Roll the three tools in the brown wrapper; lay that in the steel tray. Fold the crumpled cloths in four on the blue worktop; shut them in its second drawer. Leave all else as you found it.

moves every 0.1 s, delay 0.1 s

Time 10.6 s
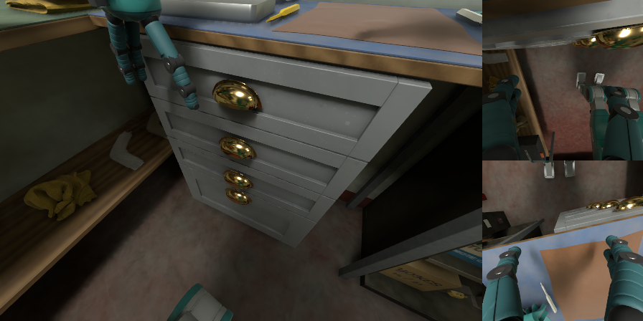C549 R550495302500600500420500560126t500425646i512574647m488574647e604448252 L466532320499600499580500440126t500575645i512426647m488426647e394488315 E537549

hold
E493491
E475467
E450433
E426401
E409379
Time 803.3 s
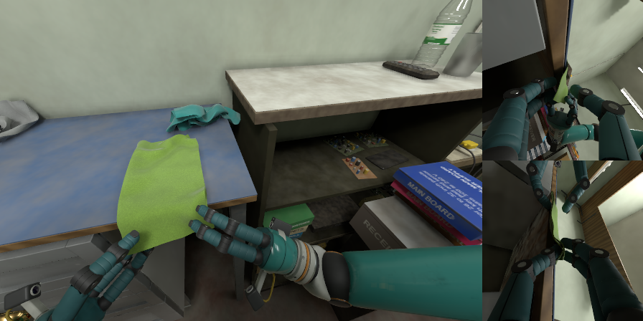C540 R486558287410462522515426435000t500491646i512505647m488504647e586527253 L462562279553466578511412454019t500520645i512484646m488484647e387530201 E500540

L499503502t500496500i500505500m500505500
L500503501t500496500i500505500m500505500
L500502501t500496500i500505500m500505500
L500503501t500496500i500505500m500505500
L500503502t500496500i500505500m500505500
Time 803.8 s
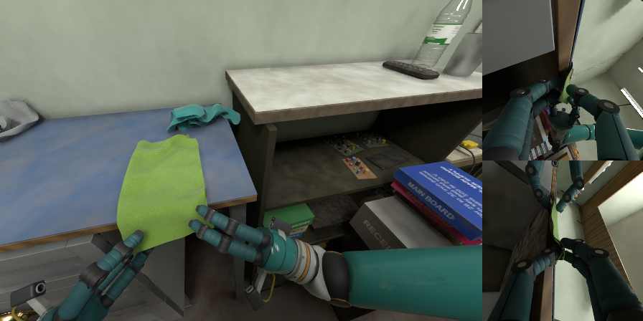C540 R486558287410462522515426435000t500491646i512505647m488504647e586527253 L461564280553466578511412454004t500513645i512492647m488491647e388531202 E500540

L500503502t500496500i500505500m500505500
L499502501t500496500i500505500m500505500
L499502501t500495500i500506500m500506500
hold
Lt500494497i500506497m500506497
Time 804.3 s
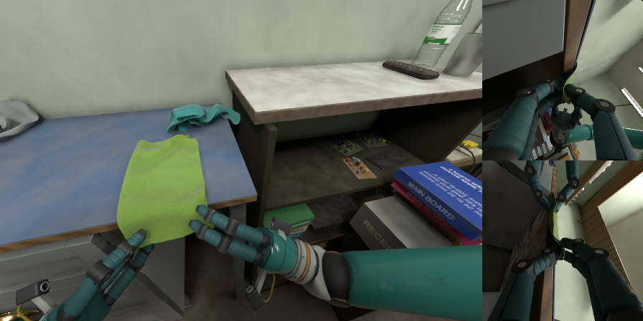C540 R486558287410462522515426435000t500491646i512505647m488504647e586527253 L461565280553466578511412454000t500511646i512496648m488497647e389531203 E500540

Lt500485493i500513494m500513494
Lt500477488i500518490m500518490
Lt500475487i500520490m500519490
Lt500476487i500519490
hold
R500500500499500500500 L500500499
R501499499497500500500 L501498496499500499500
R501497498494500499500e508495502 L502495492497500499500
R501497497492500498500 L503493490496500499500t500478489i500517491m500517491
R501497498491500497500 L503493491496500499500t500479489
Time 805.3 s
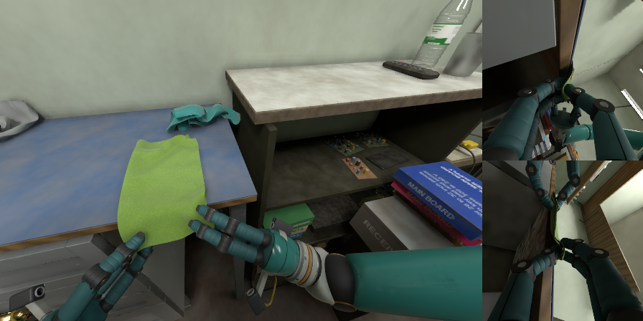C540 R486557286410464525515422439000t500491646i512504647m488504647e588526253 L462564278552468579510410457000t500510646i512497647m488497647e388531201 E500540

R500496498489500497500 L501492495493500498500
R500495500487500497500 L500490498490500498500t500478488
R500494500485501497500 L500489499488500497500
R499494500485501497500 L500489499487500497500t500477488i500518491m500518491
R499494500485501497500 L500488499487500497500
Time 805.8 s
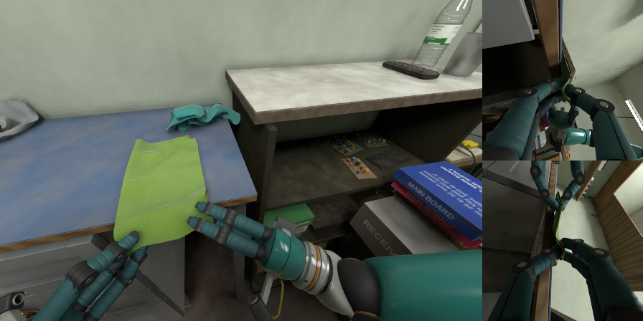C540 R486555286409476533510409459000t500492646i512504647m488503647e595523253 L462559276551480583506404473000t500510646i512497647m488497647e383526196 E500540

R500494501485501496500e512490501 L500488499487500497500i500518490m500518490
R500492503484501496500e512490501 L499488502487500497500t500476487i500519490
R499491505483501496500 L498488506487500496500
R498491505483501496500 L498488506487500496500e496492487
R498490506483502496500 L498487506487500497500e497493485
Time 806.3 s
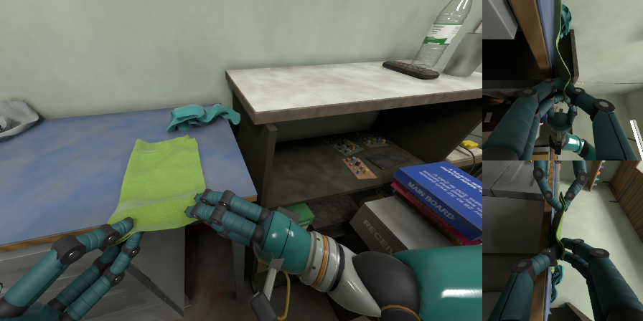C540 R486552288408493539502401489000t500492646i512504647m488503647e602519252 L462553278551498586500400497000t500510646i512497647m488497647e378520190 E500540

R498490506483502496500 L498487506486500497500e499495486
R498492505483502496500e507500494 L498488507486500497500e498495492
R498489507485502496500 L498486509487499496500e490490508
R497490508486501496500 L497487510487498497500
R496493509486501496500 L497491511486498497500m500518490
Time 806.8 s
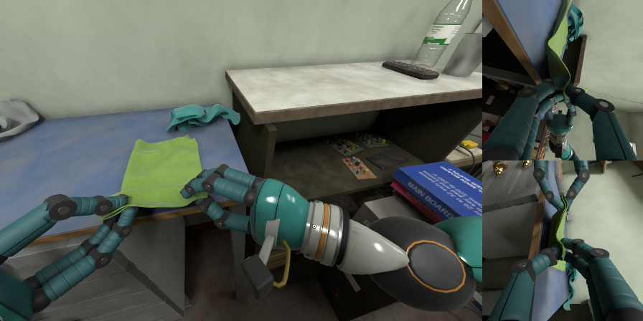C540 R484546291410514541495402521000t500492646i512504647m488503647e606514253 L460546282550518584494403524000t500510646i512497647m488497647e373514191 E500540

R497492510486502496500 L496491511485498497500
R498492511486503495500 L496490511485498497500
R498492510486503495500 L496490511485498497500
R497492510486503496500 L496490511485498497500
R497491510486502495500 L496490511485498498500
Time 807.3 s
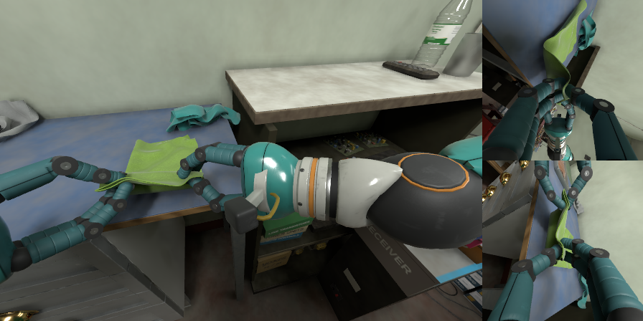C540 R482542296413530539490411545000t500492646i512504647m488503647e602495269 L459541288549538578488414549000t500510646i512497647m488497647e365500210 E500540

R497491511487502495500e485457526 L495490512485498498500e495484519
R496491512487502494500e481453525 L495491513485498498500e500499505
R495492512486502494500e476449524 L496491512484498498500e501498510
R495490513486503494500e470440522 L496489513484498499500e498483523
R496491514486503493500e466438518 L496490514484498499500
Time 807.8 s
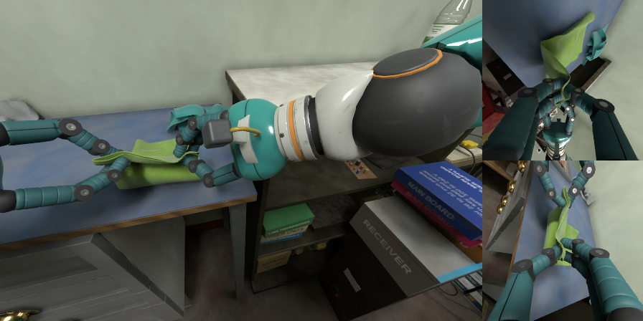C540 R480538302418546533484425564000t500492645i512504647m488503647e594476280 L457537294548555568484429569000t500509646i512497647m488497647e364496216 E500540

R496490514486502493500e465440511 L496491515484498499500
R497491514486503494500t500522488e466448506 L495491514484497499500
R496491514486503494500e469456502 L495490514484497499500
R496495514486502493500 L495495514484498499500
R495497515487502493500 L495498516485499499500
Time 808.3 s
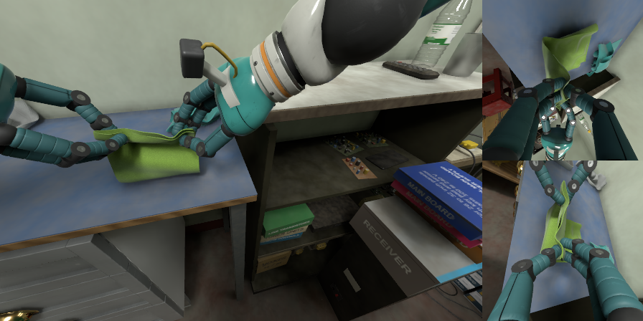C540 R478534309425562523480446582000t500492645i512504647m488503647e577448286 L454532301546572551480452585000t500509646i512497647m488497647e364482231 E500540

R495500515488502493500 L495501516486499499500
R495501515489501493500 L494501516486499499500
R495501515489501493500 L494501516486499499500
R495501516489502493500 L494501516486499500500
R495500516489502493500e483504502 L494501516486499500500
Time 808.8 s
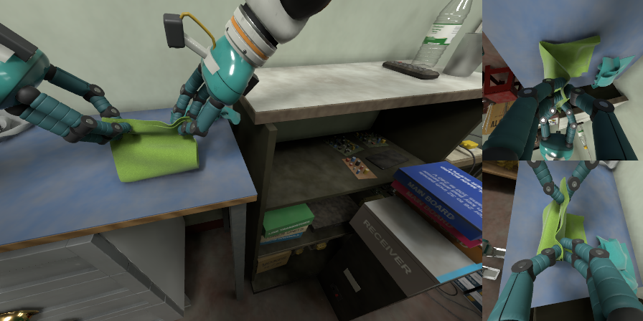C540 R475534317435576508477471593000t500492645i512504647m488503647e563441286 L451533310547583530477479595000t500509646i512497647m488497647e368478243 E500540

R495501516489501492500e484510503 L494502517486499500500
R494507519490501491500e480519504 L493509520486499501500
R492514523492501491500e475527505 L492515524485500502500
R491517525493501490500e471535504 L491519526484500502500
R491519525493501490500e468541501 L491520525484500502500
